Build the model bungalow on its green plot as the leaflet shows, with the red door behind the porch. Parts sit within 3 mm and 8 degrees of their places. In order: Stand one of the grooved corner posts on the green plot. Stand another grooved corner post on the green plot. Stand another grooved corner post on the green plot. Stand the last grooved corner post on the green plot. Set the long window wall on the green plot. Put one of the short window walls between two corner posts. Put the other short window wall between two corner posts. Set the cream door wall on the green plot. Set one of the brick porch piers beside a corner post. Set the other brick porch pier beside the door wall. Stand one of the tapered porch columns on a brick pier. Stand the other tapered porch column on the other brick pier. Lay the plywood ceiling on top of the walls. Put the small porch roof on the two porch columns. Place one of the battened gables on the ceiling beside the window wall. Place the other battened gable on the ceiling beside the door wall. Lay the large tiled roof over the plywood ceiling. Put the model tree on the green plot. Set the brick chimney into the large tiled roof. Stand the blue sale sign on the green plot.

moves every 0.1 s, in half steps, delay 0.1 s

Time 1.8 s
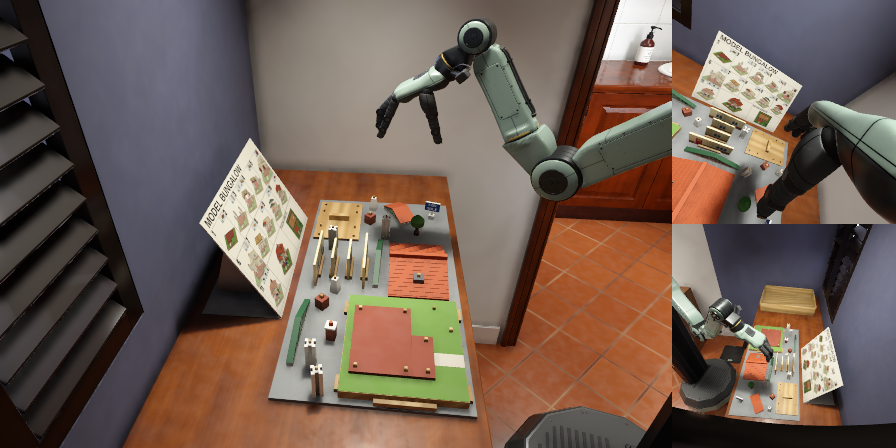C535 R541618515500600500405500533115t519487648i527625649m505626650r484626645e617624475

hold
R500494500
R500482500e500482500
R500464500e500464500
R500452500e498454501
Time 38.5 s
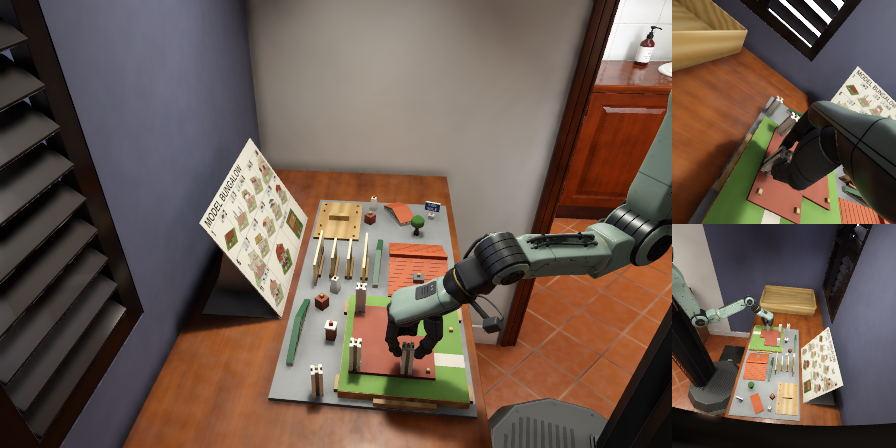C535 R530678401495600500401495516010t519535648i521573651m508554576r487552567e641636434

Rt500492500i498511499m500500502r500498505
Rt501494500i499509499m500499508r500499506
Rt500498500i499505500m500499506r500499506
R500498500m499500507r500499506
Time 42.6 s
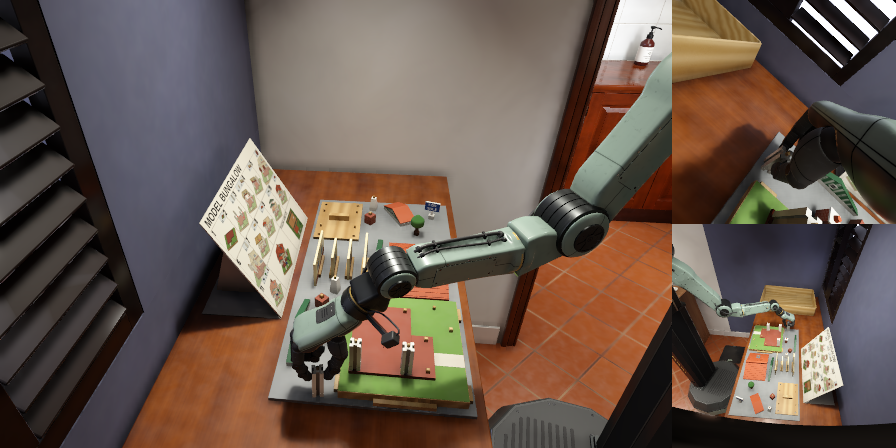C535 R486686394495600499400495495008t520536649i521573651m508553590r487548580e601622424

Rt501511497i502489496m500499496r500500496
Rt501516495i502486495
R500496500m500500496r500500496
R500480500i502486496m500500496r500500497
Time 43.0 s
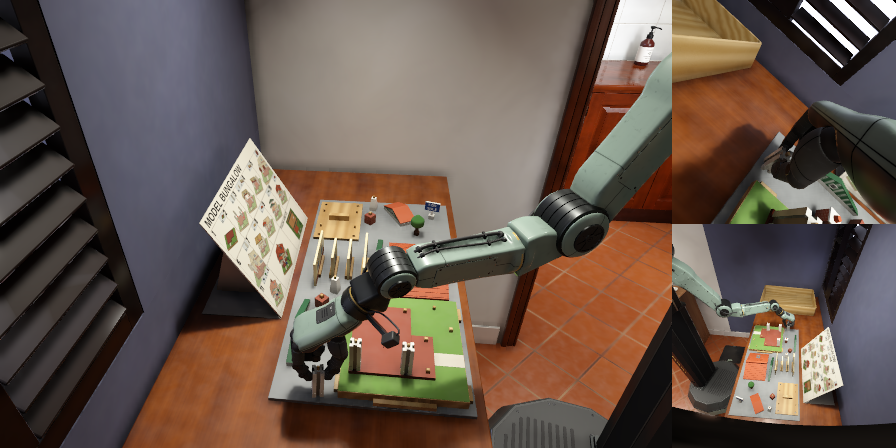C535 R486686394495600499400495495006t520537648i521572650m508552587r487548576e601622424

R502460501m500500496r500500497
R508440506m500500496r500500497
R515426514499502498500t502513497m500500496r500501497
R527420527499506498500
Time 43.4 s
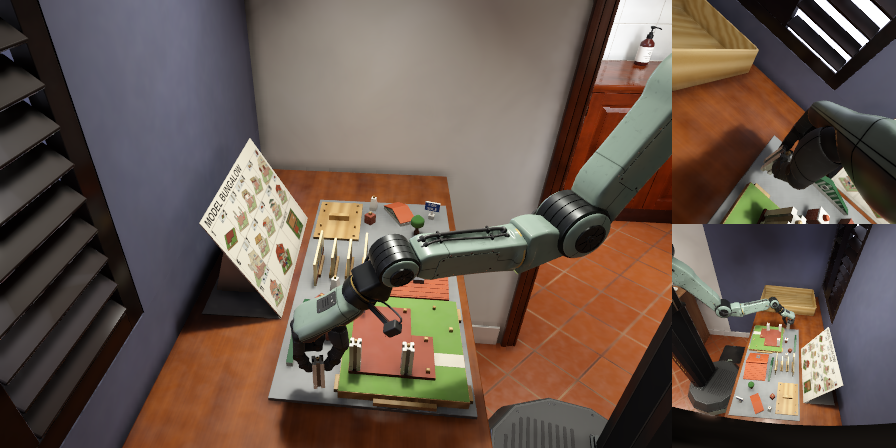C535 R487678395495600499400495495005t519538648i521572650m508552582r487548573e603623425

R539418538499506498500m500500496r500501497
R547418544501506498500
R550424548501508498500
R557456558501510498500t502514496m500501498r500501498
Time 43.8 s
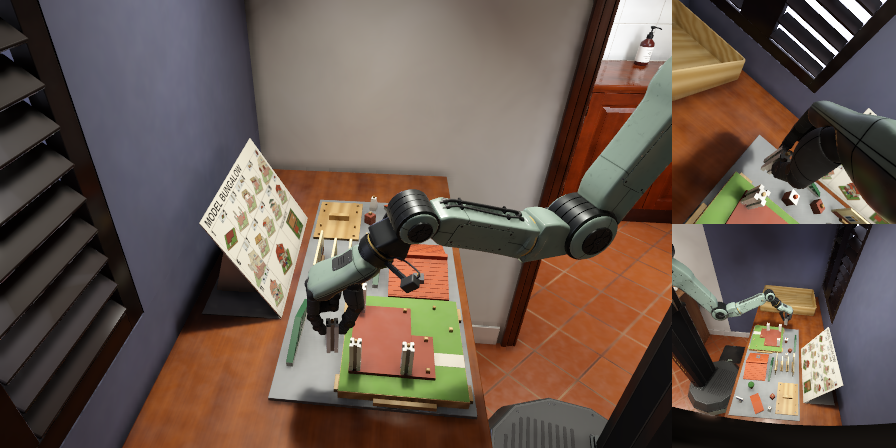C535 R495659402495600499400495499006t519537648i521571650m508553578r487550569e609626428

R566492566501510498500
R571518570501510498500
R574530572501510498500
R573534570499512498500
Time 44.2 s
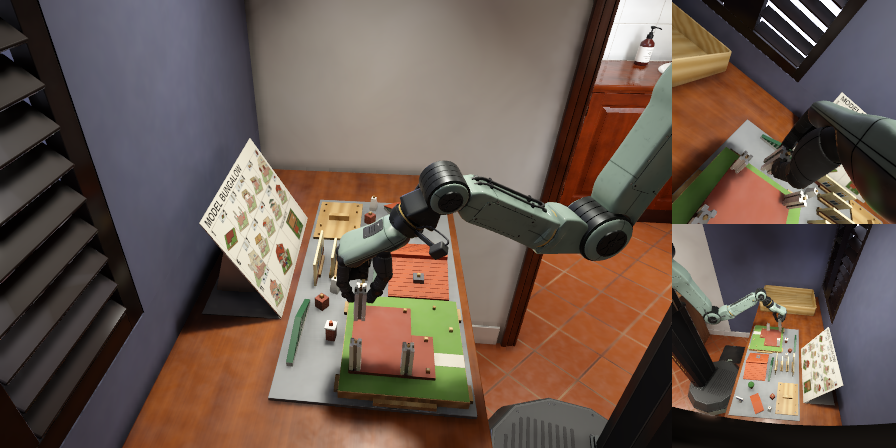C535 R509655416495600500400495507006t519537648i521571650m508554576r487551567e621631433

R571534568499512498500
R571534570501510498500
R568536567501510498500
R554538555501510498500
